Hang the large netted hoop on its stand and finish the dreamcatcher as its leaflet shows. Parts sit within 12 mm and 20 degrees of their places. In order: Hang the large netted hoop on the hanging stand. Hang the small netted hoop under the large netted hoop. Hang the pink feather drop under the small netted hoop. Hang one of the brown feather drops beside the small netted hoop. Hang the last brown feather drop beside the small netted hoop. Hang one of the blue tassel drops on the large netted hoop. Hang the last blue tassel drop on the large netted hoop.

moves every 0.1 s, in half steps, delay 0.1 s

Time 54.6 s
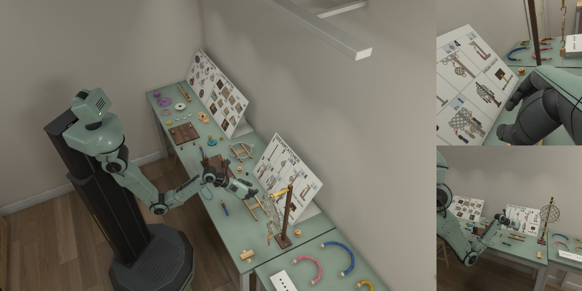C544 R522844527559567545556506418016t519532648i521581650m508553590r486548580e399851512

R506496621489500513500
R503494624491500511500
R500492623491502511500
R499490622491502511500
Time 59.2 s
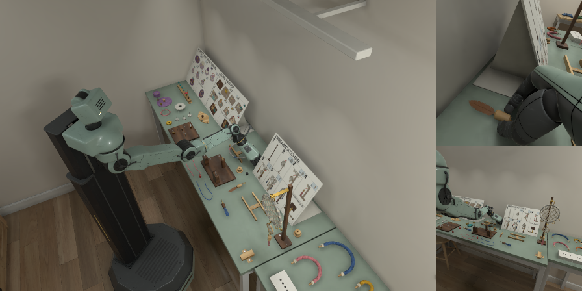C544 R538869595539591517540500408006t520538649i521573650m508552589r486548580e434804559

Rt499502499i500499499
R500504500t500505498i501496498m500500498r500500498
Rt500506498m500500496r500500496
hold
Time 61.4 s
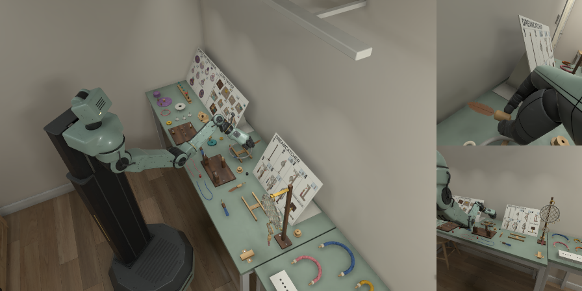C544 R520849613547588512568473432004t520539649i521572650m508553582r486550572e411825560

R396462533466462477500
R394460517464464477500
R392456497461466476500
R395452474458468476500
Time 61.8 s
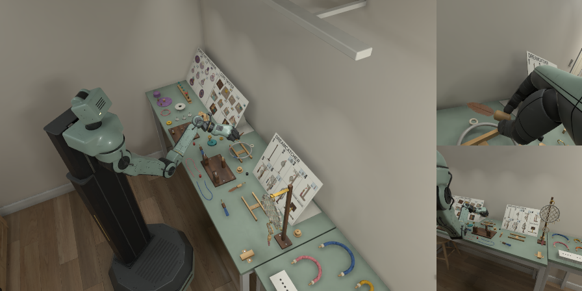C544 R498840619558581505576447463004t520539649i522572650m508553581r486550571e394839553

R407450449455472478500
R422450426454478481500
R449456406455486488500
R478466390456492494500
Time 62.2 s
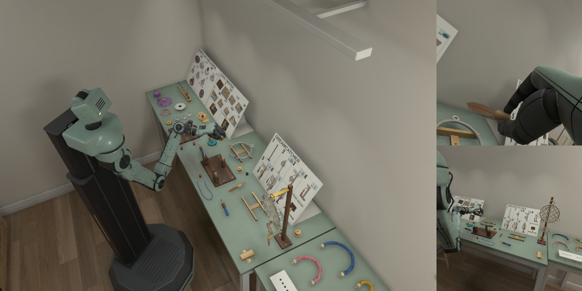C544 R479828605570571492571430499004t520539649i522572650m508553581r486550571e381850537

R502476383458498500500
R519486380462500505500
R531494382467502512500
R539500383469502515500
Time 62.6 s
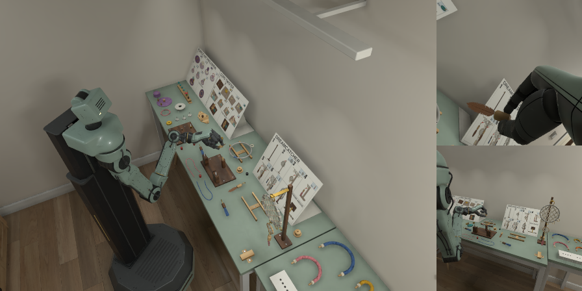C544 R479824582570567475572433519004t520539649i522572650m508553581r486550571e379853527

R543506385472500515500
R545510384476500518500
R543512382478498518500
R535512398482496516500
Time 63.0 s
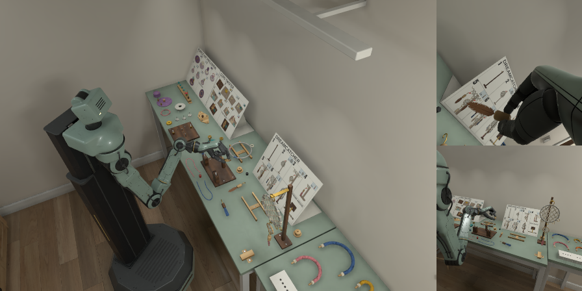C544 R489825552560569460580450534004t520539649i522572650m508553581r486550571e382854518

R519506444
R504502485
R498500501500500500500t502504499i500496499m500500499
Ri500497499m501500500
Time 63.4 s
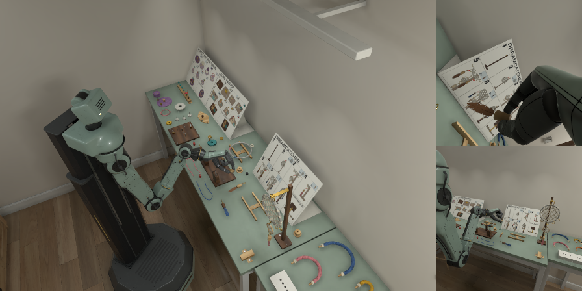C544 R493827542557570457582457538004t520539649i522572650m508553581r486550571e382855516

Rm500500501r500500501
R503500488498498501500t500503499
R516506447493494507500
R525510408488490511500
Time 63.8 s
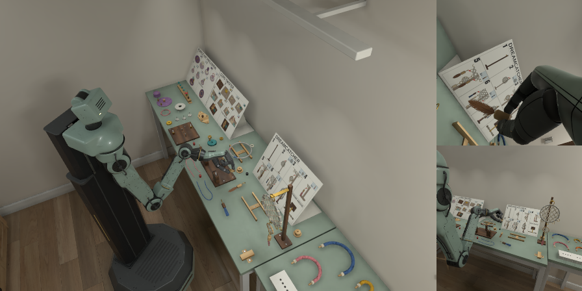C544 R493827539557570456582459540005t521539649i521572650m508553581r486550572e383855515

R521510396488484511500
R513506402489482508500
R507502411490480503500
R502498417490480500500t500504499
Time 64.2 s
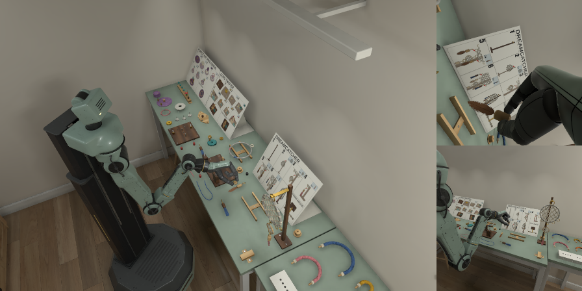C544 R498829518557570457579469553005t521539648i521572650m508553581r486550572e382855507

R500496418490478497500t501505499i501495499
R500496421489476495500m500500499r500500499
R500494421487476492500
R504494420484474492500
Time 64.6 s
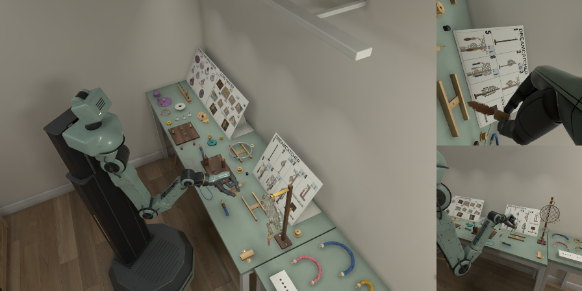C544 R498828500566565463567472569004t521539649i522572650m508553581r486550572e380856502

R510496419483474490500
R521502413479472491500
R529506407474470492500
R539510400472468495500
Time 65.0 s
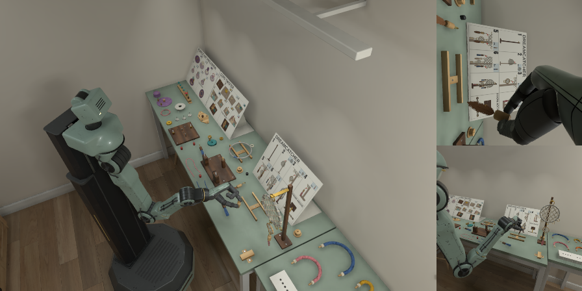C544 R501827484576556468551477583004t521539649i522572650m508553580r486550571e383855496

R546514396470466497500
R548512396469464498500
R548508399470464499500
R543500405471464501500
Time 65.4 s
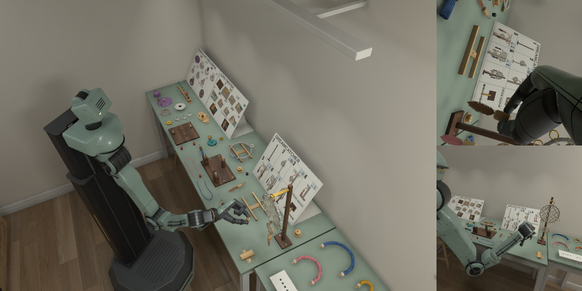C544 R512829459587546480523498597004t521539649i522572650m508553580r486550571e401846477

R537492414474462502500
R532486421476462500500
R526476430479464498500
R523470439483464497500
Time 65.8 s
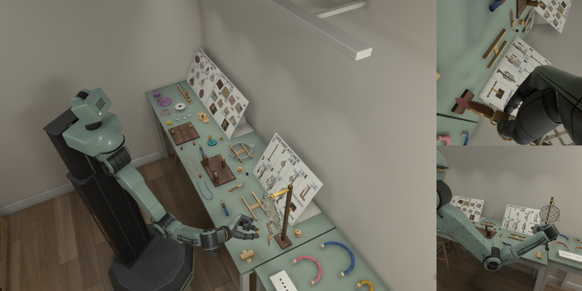C544 R520827441590543498494517598004t521539649i522572650m508553580r486550571e416831460

R523464446486462498500
R525460460486464498500
R527460473489468498500
R530470493494480499500
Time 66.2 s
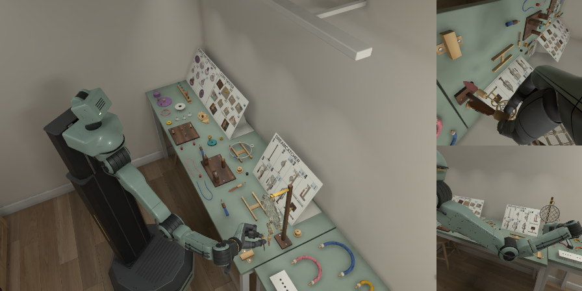C544 R525819432589541520467528590004t521539649i522572650m508553580r486550571e427811447

R529482506497490500500
R517494507
Rt500503499i500497499
Rm500500501r500500501
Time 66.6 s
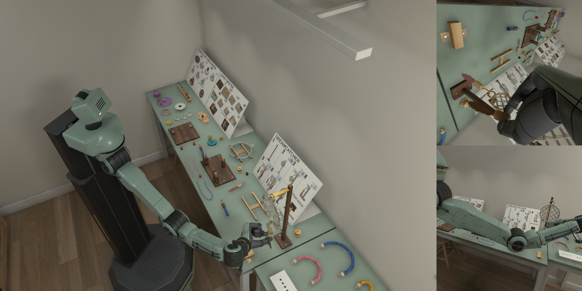C544 R530816432587541526460529587004t521539649i522572650m508553580r486550571e431805446

hold
R504500502
R517500510497500500500
R531500515
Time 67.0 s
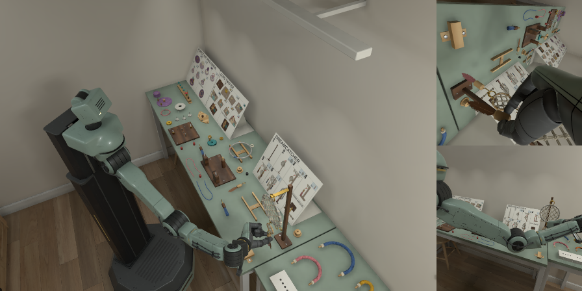C544 R530816433587541526461530587005t521539648i521572650m508553581r486550572e431805446

R534500517
R531500515
R525500511
R519502509
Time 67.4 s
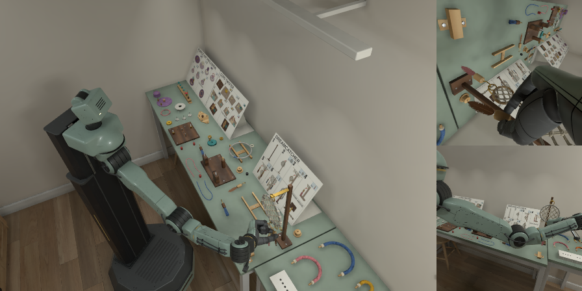C544 R538816436587541525460531587005t521539648i521572650m508553581r486550572e436800448

R509504506501500502500
R501506502505500504500
R497510500507500503500
R496510498507500503500
